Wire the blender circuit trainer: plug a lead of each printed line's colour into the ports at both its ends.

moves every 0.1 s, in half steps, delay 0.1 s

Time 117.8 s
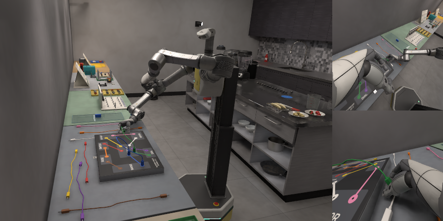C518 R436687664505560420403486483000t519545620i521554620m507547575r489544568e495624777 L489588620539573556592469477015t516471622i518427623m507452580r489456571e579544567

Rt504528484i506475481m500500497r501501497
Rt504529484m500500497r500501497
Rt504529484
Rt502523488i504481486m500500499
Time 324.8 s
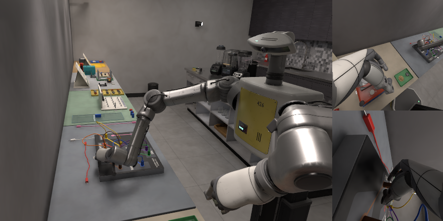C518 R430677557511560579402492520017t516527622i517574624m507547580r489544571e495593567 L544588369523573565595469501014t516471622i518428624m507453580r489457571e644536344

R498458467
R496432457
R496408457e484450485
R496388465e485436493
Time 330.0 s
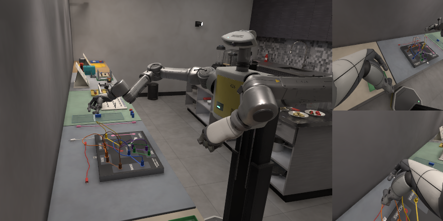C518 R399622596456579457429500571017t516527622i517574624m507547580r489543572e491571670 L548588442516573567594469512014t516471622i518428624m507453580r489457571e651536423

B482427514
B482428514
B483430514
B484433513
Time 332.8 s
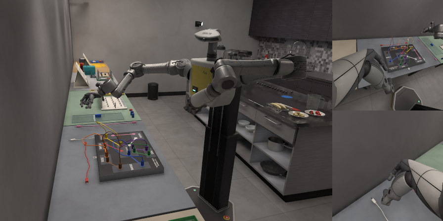C518 R368640651463579452421500561017t516527622i517574624m507547580r489543572e452584735 L542588525507573568592469523014t516471622i518428624m507453580r489457571e646536524

R470612462e495576426
R474614465e503578425
R479612472e509574428
R485602479e512568433
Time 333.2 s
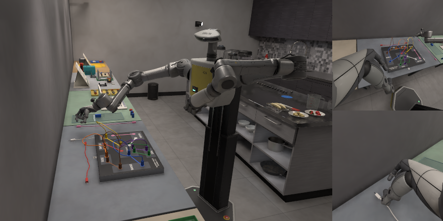C518 R363661644463579451421500561017t516527622i517574624m507547580r489543572e451595724 L542588526507573568592469523014t516471622i518428624m507453580r489457571e646536524

R492576488
R497548495
R498528500
R500516502
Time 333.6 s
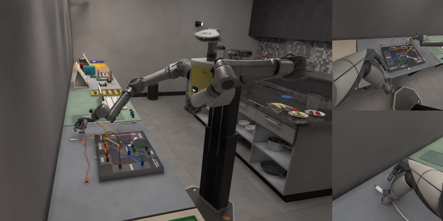C518 R361676641463579451421500561017t516527622i517574624m507547580r489543572e454606715 L542588525507573568592469523014t516471622i518428624m507453580r489457571e646536524

R500508500
hold
R502498502
hold
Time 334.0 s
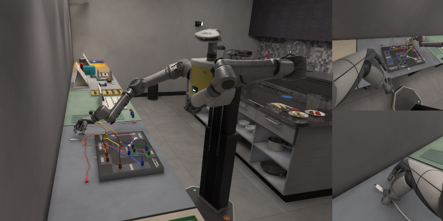C518 R361678641462579451421500561017t516527622i517574624m507547580r489543572e454608713 L542588525507573568592469523014t516471622i518428624m507453580r489457571e646536524

R500498502
R493500493
R487504483
R484510477
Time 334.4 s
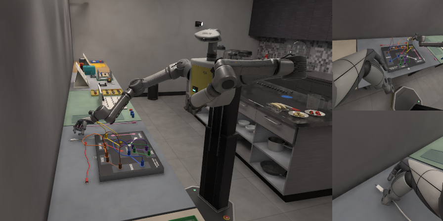C518 R359679639462579451421500561017t516527622i517574624m507547580r489543572e454609710 L542588526507573568592469523014t516471622i518428624m507453580r489457571e646536524

R484518477500498500500
R489526484
R494530491
R497530495
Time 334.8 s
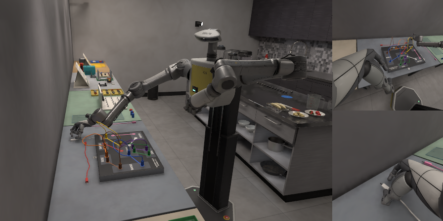C518 R356683635463579451420500560017t516527622i517574624m507547580r489543572e456612702 L542589525507573568592469523014t516471622i518428624m507453580r489457571e646536524

R500526500
R502516502
hold
Rt500500501
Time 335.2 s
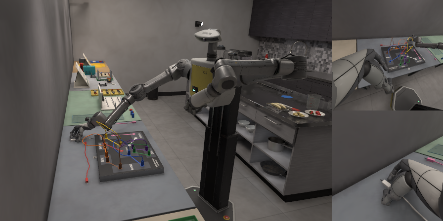C518 R356688634463579451420500560017t516527622i518574623m507547580r489543572e458616697 L542588525507573568592469523014t516471622i518428624m507453580r489457571e646536524

hold
Rt500501501i500499500
R502504502t500504500i500495500
R502506502t501504500
R501506504t501504500i501495500
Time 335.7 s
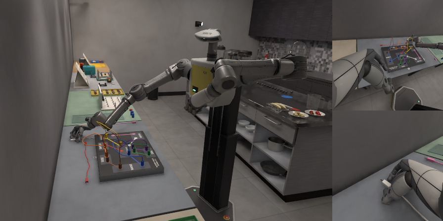C518 R356688634463579451420500560012t516530622i518571623m507547580r489543572e458616696 L542588525507573568592469523014t516471622i518428624m507453580r489457571e646536524

Rt501504500i501495500
hold
Rt500503501i500496501
Rt500503501i500496500
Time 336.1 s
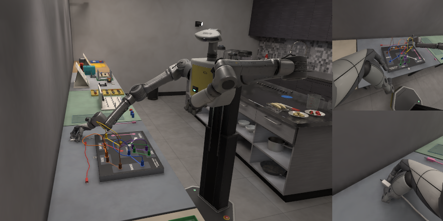C518 R356688634463579451420500560008t517533621i519567623m507547580r489543572e458616696 L542588525507573568592469523014t516471622i518428624m507453580r489457571e646536524

Ri500496500
R502506502t500504501i500495500
Rt500504499i500495498e500500488
Rt501517494i503483491m500500497r500501497
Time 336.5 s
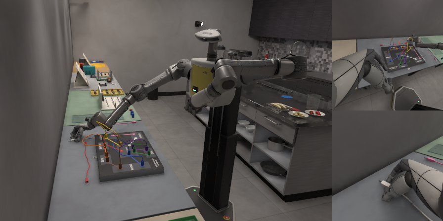C518 R356688634463579451420500560004t517535622i519563624m507547580r489543572e458616696 L542588525507573568592469523014t516471622i518428624m507453580r489457571e646536524

Rt503528486i506474481r500500497
Rt504531485i507472479m500500496r500500497
Rt504532485m500500497r500500497
Rt503531485m500500497r500500497
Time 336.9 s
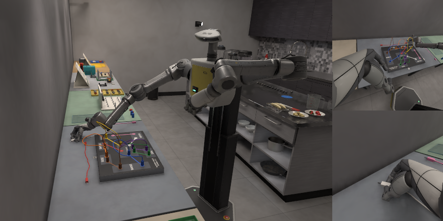C518 R356688634463579451420500560000t518537621i519561622m507547576r489543568e458615696 L542588525507573568592469523014t516471622i518428624m507453580r489457571e646536524

Rt503531485m500500497r500500497
R501500506t503531485m500500497r500501497
R503482505t503531485m500500497r500501497
R508454501t503531485m500500497r500501497
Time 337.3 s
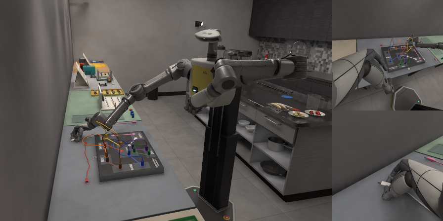C518 R356687634463579451420500561000t518538621i519561623m507547572r489544564e457615697 L542589525507573568592469523014t516471622i518428624m507453580r489457571e646536524

R516416499502494498500t503526488i506475484m500500497r500501497e470446552
R523388498509486494500t502521491i505480488m500500497r500501497e463420558
R527372495521472487500t502522491m500501497e461396550
R532368490530460481500t502525489i505477485r500501499e463378536
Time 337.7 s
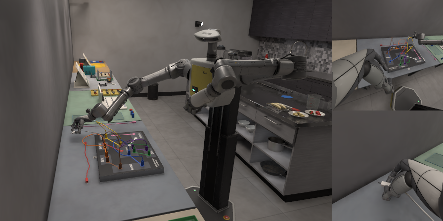C518 R359670633468582453417499555000t518538621i519561623m507547569r489545561e452605707 L542588526507573568592469523014t516471622i518428624m507453580r489457571e646536524

R537372484538452480500t503528487i506474482m500502499r500501499
R546382482544448482500t503531484i507472479
R557400480546448484500t503531484r500501500
R567416478547448488500t504532483i507470478
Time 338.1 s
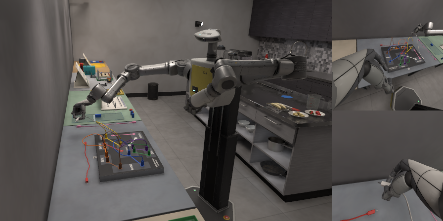C518 R369646630492595471403499524001t518538621i519561623m507549567r489546560e446581713 L542588525507573568592469523014t516471622i518428624m507453580r489457571e646536524

R578442475548448494500t504532483e494430477 Le492498497
R587462471547446498500t504532483e497442473
R591476470546446502500t504532483e498458467
R595480470546448506500t504532483e498464465 Le492500497
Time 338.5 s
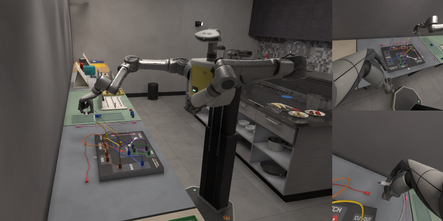C518 R385635626499600503401499486001t518538621i519562623m507549567r489547560e445565711 L542588525507573568592469523014t516471622i518428624m507453580r489457571e646536524

R597482471545448512500t504532483
R598486473544448516500t503532483
R601480471543448520500t503532483
R604482474540448524500t503532483
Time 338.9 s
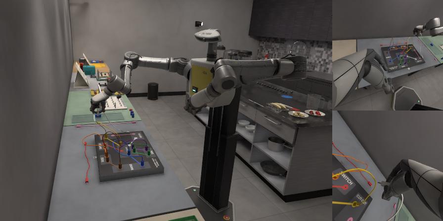C518 R407631620478592534415500447001t518538622i519562623m507549567r489547560e445557703 L542588525507573568592469523014t516471622i518428624m507453580r489457571e646536524

R611484473538448527500t503532483e503476452
R614486474535448529500t503532483e507474440
R625484472531450532500t503532483
R629492472527454531500t503532483
